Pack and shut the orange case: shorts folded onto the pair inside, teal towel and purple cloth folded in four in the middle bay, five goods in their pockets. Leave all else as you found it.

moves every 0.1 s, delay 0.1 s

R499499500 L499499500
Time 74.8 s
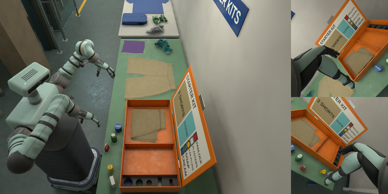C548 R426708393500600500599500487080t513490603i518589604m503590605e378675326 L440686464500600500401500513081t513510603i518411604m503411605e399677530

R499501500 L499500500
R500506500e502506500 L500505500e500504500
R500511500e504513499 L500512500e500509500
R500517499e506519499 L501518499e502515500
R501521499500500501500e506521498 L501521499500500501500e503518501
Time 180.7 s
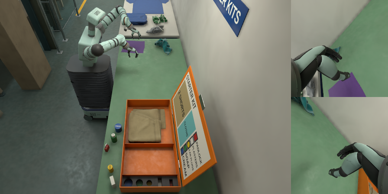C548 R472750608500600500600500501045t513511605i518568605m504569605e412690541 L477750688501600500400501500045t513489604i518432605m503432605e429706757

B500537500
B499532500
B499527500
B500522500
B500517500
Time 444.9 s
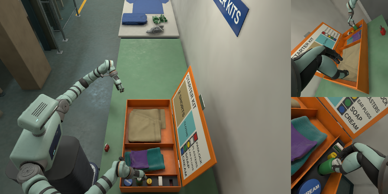C548 R493777344502600501600498501018t513523605i517554605m503555605e418722288 L453747493516597480438526574032t513483604i518438605m503438605e375754520

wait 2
R499499499
R499501499
R499503499
R499503499
R499503499
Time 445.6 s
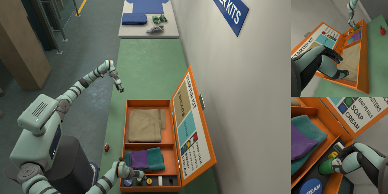C548 R493779344502600501600498501018t513523605i517554605m503555605e419723288 L453747494516597480438525574032t513483604i518438605m503438605e375754520

R499503499
R499503500e502500503
R498504500
R498503499
R499503499
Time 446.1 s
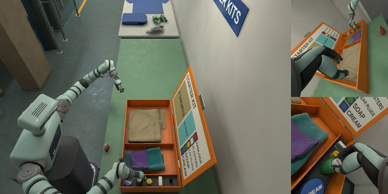C548 R493782344502600501600498501018t513523605i517554605m503555605e419723288 L453747494516597480438525574032t513483604i518438605m503438605e375754520

R499503499
R499504499
R499504499
R499503499
R499502499
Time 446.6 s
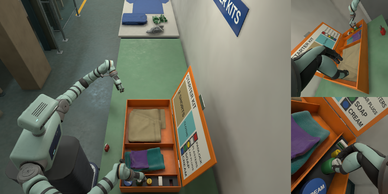C548 R493785344502600501600498501018t513523605i517554605m503555605e419725288 L453747493516597480438526574032t513483604i518438605m503438605e375754520

hold
hold
hold
R498498499t500508498i500494499m500497499
Rt500501500i500499500m500499500
Rt500499500i500501500m500501500
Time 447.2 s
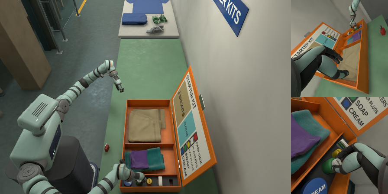C548 R493786344502600501600498501018t513523605i518554605m503555605e420725288 L453747494516597480438525574032t513483604i518438605m503438605e375754520

Rt500499500i500502500m500502500
Rt500499500i500502500m500503500
Rt500498500i500503500m500503500
Rt500492500i500508500m500508500
Rt500493500
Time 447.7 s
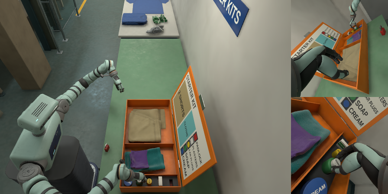C548 R493786344502600501600498501024t513521605i518557606m503558605e419725288 L453747494516597480438526574032t513483604i518438605m503438605e375754520

hold
Rm501502500
hold
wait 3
R499487500t500501500i500499500m500499500
R498475502
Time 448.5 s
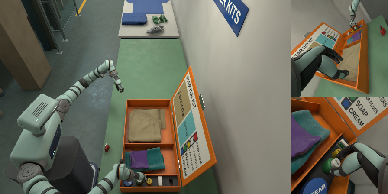C548 R493786344502600501600498501038t513514605i518564606m504565605e419725288 L453747494516597480438526574032t513483604i518438605m503438605e375754520

R495473506499501500500
R490475511499502500500
R482479518500503500500
R474482523500503500500
R471487527500503500500
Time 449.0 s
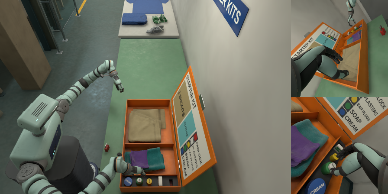C548 R489773349502600500600498498036t513515605i518563606m504564605e419718290 L453747494516597480438525574032t513483604i518438605m503438605e375754520

R470492528499504500500
R470496530498504500500
R471498531498504500500e509485526
R470499532498504499500
R469499533497505499500
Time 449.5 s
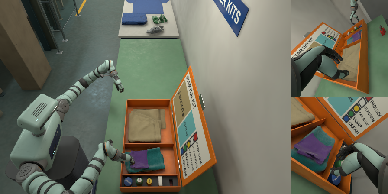C548 R473770365503600497600497491036t513515605i518563606m504564605e422711300 L453747494516597480438525574032t513483604i518438605m503438605e375754520

R469499534497505500500
R469498533498505500500
R468498531498504500500
R468499530498504499500
R468501529499505499500
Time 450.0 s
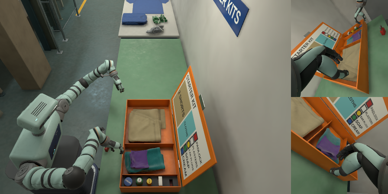C548 R457770382504600492598495483036t513515605i518563606m504564605e424701321 L453747494516597480438525574032t513483604i518438605m503438605e375754520

R467504528499505500500
R468508526500505501500
R470512523501505501500
R477514517500505500500
R484516511500503500500
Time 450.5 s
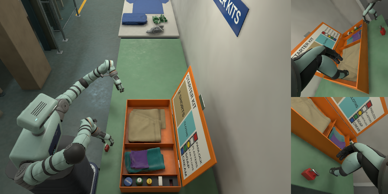C548 R440773398504599490596494474036t513515605i518563606m504564605e420695345 L453747494516597480438525574032t513483604i518438605m503438605e375754520

R490521505
R494523502
R497514500
hold
R499499499500501500500
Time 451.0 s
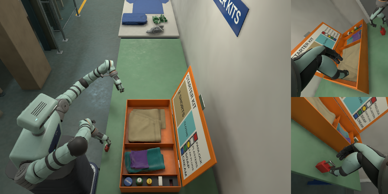C548 R433785403503599490595494470036t513515605i518563606m504564605e420700354 L453747493516597480438525574032t513483604i518438605m503438605e375754520

hold
hold
R500503500
R500509501
R500512501501500500500e507515501
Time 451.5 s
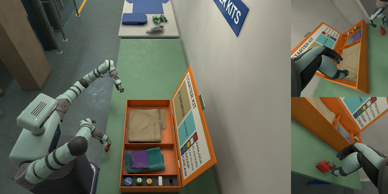C548 R434786403503599489595494470036t513515605i518563606m504564605e420701355 L453747494516597480438526574032t513483604i518438605m503438605e375754520

R500513500e507516501
R500514500
R499513500
R498511499
R498510499
